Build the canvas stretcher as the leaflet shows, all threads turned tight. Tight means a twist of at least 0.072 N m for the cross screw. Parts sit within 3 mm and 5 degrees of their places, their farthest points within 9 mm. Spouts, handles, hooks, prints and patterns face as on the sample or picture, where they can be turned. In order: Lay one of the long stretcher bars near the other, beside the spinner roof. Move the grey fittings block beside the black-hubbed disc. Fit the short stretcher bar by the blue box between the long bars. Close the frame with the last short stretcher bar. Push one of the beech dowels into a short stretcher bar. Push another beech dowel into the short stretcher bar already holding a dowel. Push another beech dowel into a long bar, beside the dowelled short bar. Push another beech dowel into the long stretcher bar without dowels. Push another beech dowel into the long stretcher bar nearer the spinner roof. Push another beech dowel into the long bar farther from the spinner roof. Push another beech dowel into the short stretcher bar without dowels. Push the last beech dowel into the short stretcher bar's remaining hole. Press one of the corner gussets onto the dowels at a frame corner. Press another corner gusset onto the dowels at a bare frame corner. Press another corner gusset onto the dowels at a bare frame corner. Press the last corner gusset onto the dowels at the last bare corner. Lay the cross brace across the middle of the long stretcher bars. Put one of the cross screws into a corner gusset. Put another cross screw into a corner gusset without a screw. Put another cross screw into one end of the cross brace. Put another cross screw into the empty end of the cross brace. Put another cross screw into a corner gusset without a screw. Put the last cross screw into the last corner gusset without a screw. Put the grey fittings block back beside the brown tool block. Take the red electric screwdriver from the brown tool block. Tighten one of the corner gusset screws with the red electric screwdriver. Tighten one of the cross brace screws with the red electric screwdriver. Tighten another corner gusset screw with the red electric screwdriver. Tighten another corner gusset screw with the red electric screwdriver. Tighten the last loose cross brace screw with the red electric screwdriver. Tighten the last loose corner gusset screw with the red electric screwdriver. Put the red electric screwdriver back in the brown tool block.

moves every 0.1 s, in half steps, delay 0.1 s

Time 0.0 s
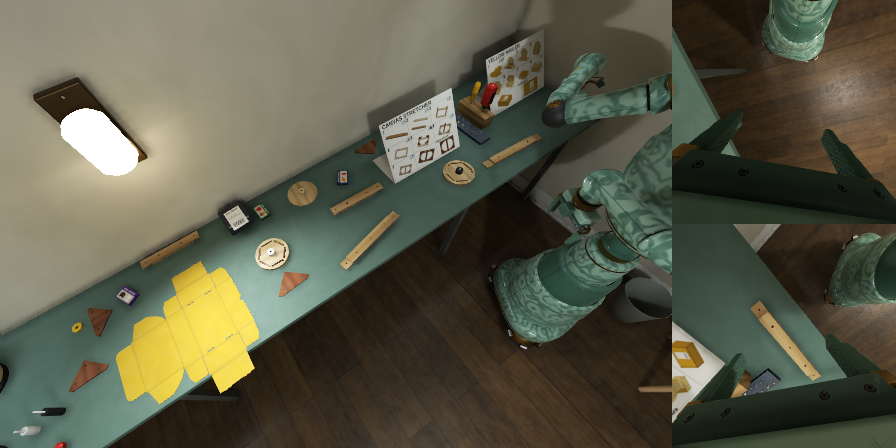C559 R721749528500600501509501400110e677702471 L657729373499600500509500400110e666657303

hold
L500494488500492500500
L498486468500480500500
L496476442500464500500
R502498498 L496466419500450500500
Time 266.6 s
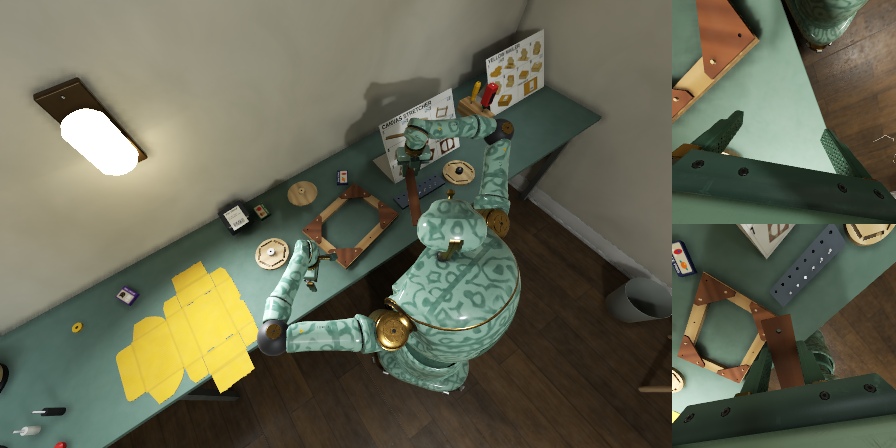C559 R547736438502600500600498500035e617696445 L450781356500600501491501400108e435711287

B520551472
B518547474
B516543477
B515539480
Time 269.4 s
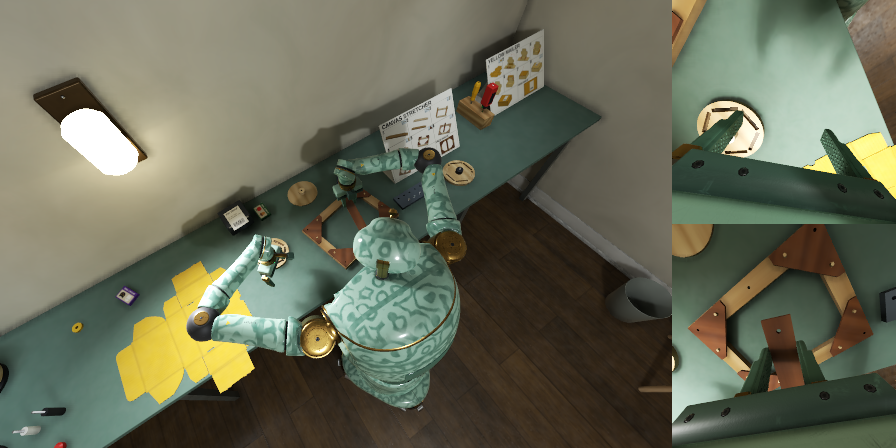C559 R487774432502600500590498543035e560709431 L414780362500600501475501403108e388711296

R421580510500462502500
R423578512500464502500
R433570510500468502500
R445558508502472502500
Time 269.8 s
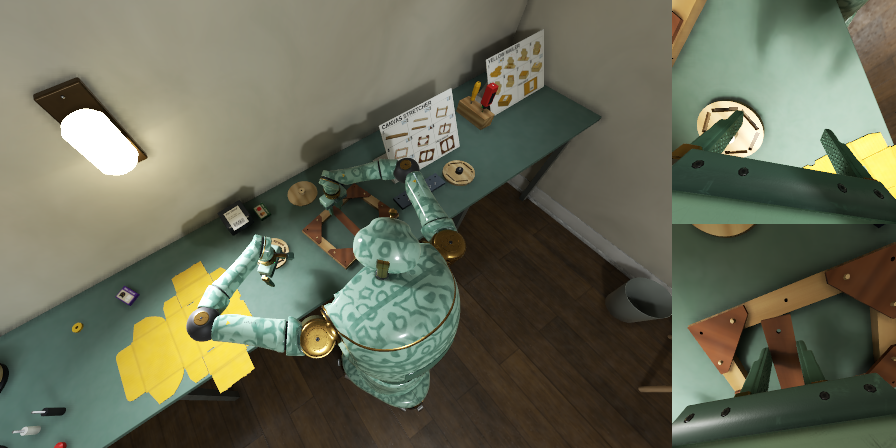C559 R471790435502600500576499565035e543719430 L414781362500600501475501403108e388711296

R467542506502482502500
R486528502
R498514500
hold
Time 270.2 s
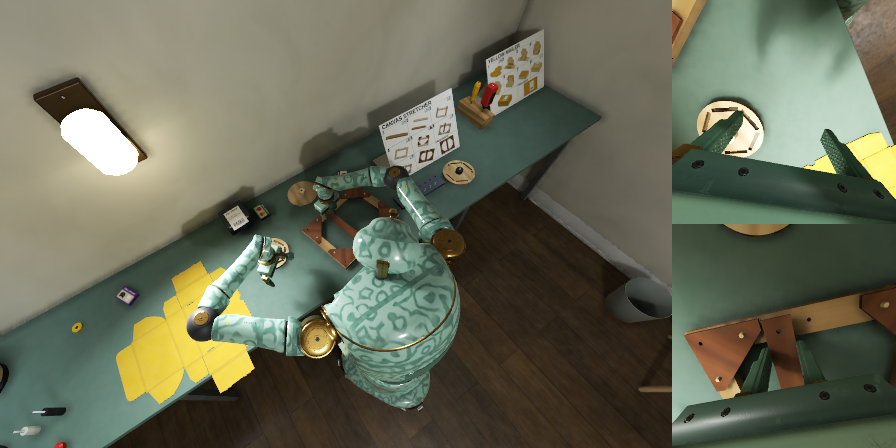C559 R465799436501600501569499573035e534725427 L414780362500600501475501403108e388711296

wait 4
R500498500
hold
hold
hold
R512500510
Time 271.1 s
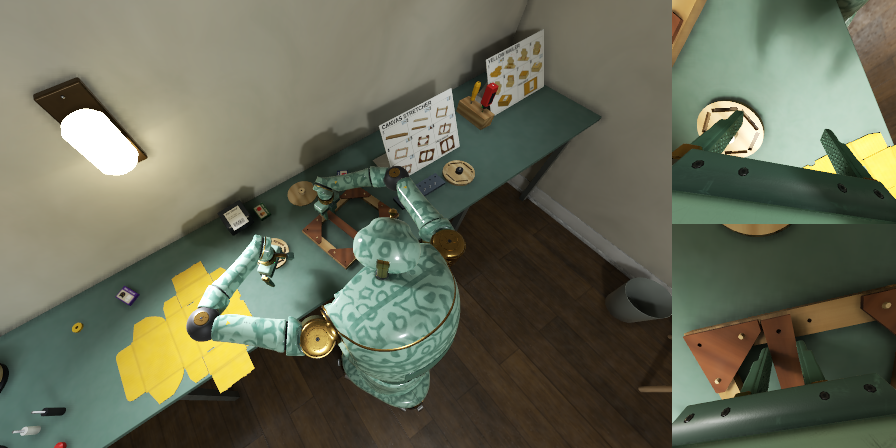C559 R465799436501600501569499573035e534726427 L414781362500600501475501403108e388711296

R525502524
R533502535
R535504534
R525510524
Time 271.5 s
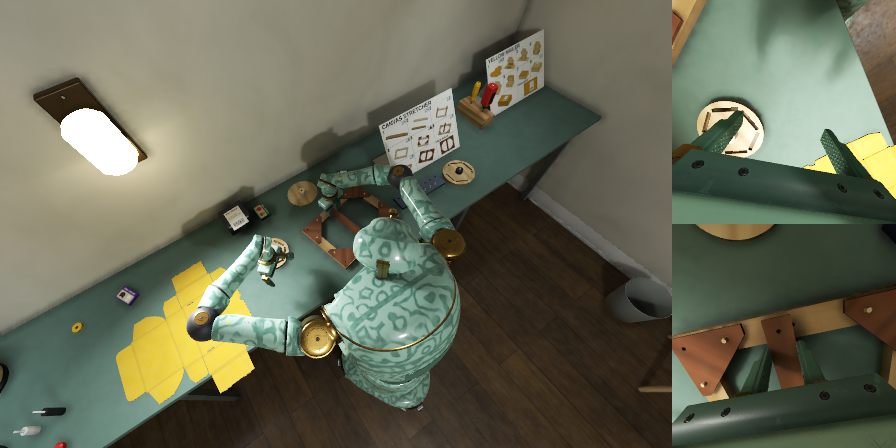C559 R470800441501600501569499572035e537726429 L414780362500600501475501403108e388711296

R512516510
R505516503
R502510500
hold
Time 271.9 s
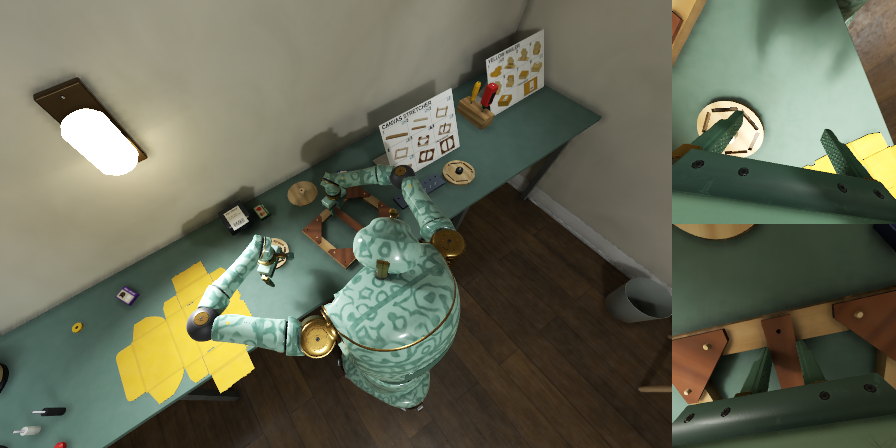C559 R472803443501600501569499573035e540727430 L414781362500600501475501403108e388711296

hold
R500500500500500500514
hold
hold
hold
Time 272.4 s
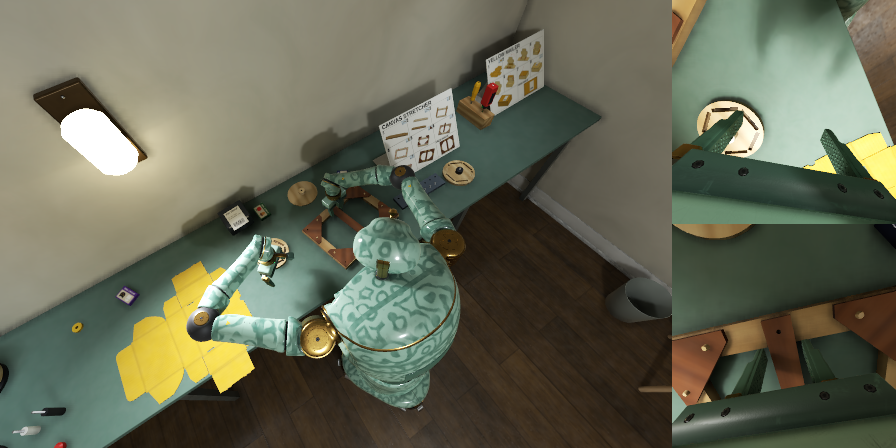C559 R472803444501600500569499573049e540728429 L414781362500600501475501403108e388711296

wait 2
R500478498
R508460501
R541462505
R579482510
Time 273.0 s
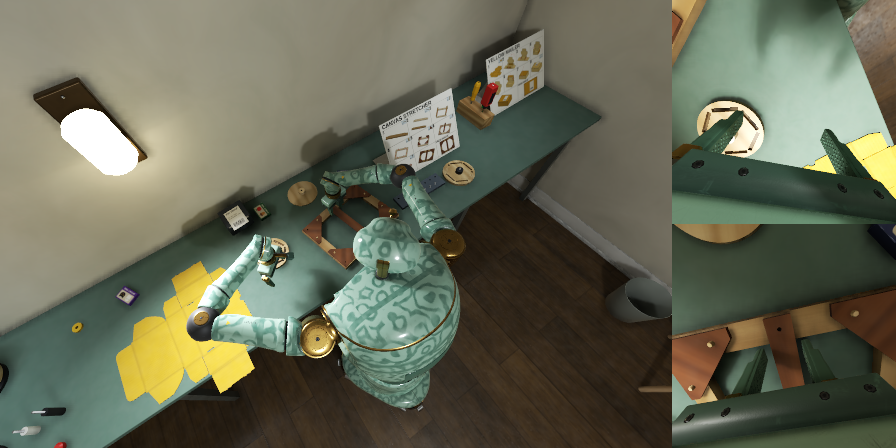C559 R472799444501600501569499572049e541725430 L414781362500600501475501403108e388711296

R600494514
R606498515
R606498513
R608498515
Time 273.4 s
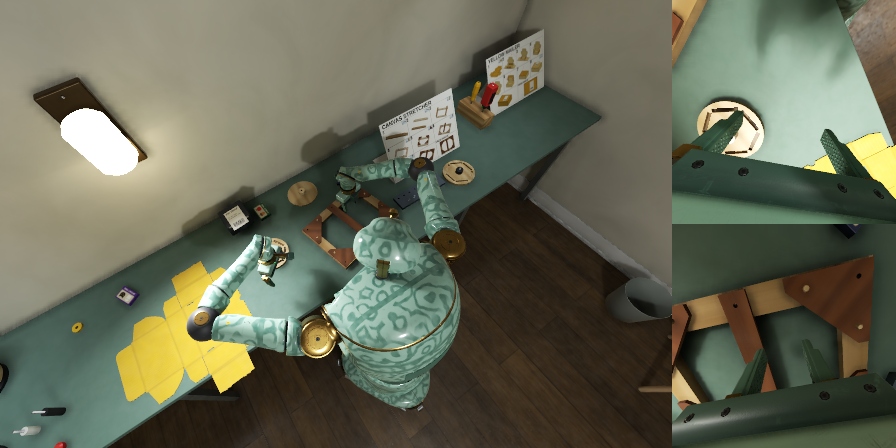C559 R491797446501600501569499572049e559722433 L414781362500600501475501403108e388711296

R610500515
R610500515
R608500515
R608498515
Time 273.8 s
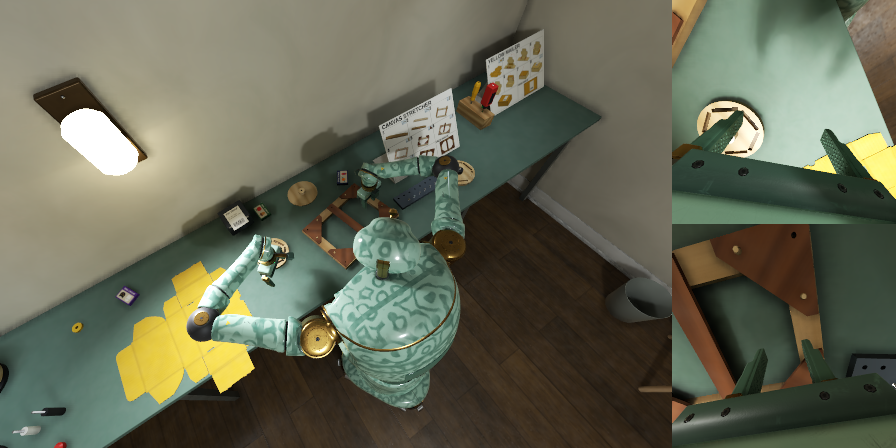C559 R513797449501600500569499572049e581721432 L414780362500600501475501403108e388711296

R608498515e588494470
R608500513
R608498515500500498500
R604498514
